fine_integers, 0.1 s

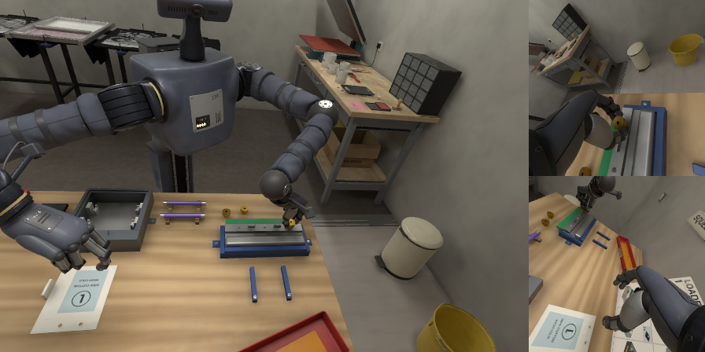R 327 -464 200, 0 0 -100, 80 60 1, 62, tips 15 8 125, 24 86 125, 6 86 125, -10 40 66, -22 39 60. L 486 24 68, 0 0 -100, -5 -100 0, 21, tips 16 -30 124, 23 -66 125, 6 -66 124, -10 -40 64, -21 -39 58. Base. Camera 733 -495 670, -46 64 -61, 74 66 13
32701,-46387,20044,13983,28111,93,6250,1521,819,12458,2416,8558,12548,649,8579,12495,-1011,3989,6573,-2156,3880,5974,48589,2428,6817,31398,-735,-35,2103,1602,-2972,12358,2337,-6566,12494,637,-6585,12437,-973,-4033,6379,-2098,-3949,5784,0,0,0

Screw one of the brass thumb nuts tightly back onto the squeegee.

32640,-46286,19994,13978,28114,71,6281,1522,847,12458,2414,8575,12548,647,8596,12498,-1044,4001,6539,-2127,3881,5982,48598,2571,6767,30446,-7759,32,534,1618,-4105,12090,2235,-6019,12390,636,-6040,12281,-974,-4037,6083,-2048,-3945,5624,3,-1,4
